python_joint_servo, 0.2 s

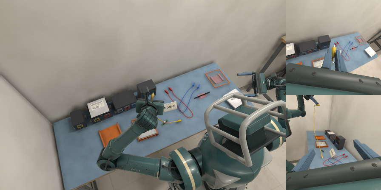R joints -15 46 52 124 -46 78 -65, 315 -309 332, 42 91 -7, 85 -36 37, 110. L joints 89 60 -22 127 -82 100 37, 358 216 472, 70 -42 -58, -52 -86 0, 11. Torso joints 416. Base. Camera -62 410 1196, 52 -19 -83, -39 -92 -4
right.servo_j([-0.258, 0.808, 0.913, 2.163, -0.795, 1.367, -1.130])
right.gripper.move(0.110)
left.servo_j([1.561, 1.040, -0.378, 2.216, -1.426, 1.749, 0.648])
left.gripper.move(0.011)
torso.move(0.416)
base.move(0.000, 0.000, 0.000)

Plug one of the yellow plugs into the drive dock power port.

left.servo_j([1.600, 1.072, -0.404, 2.186, -1.413, 1.748, 0.637])
left.gripper.move(0.000)
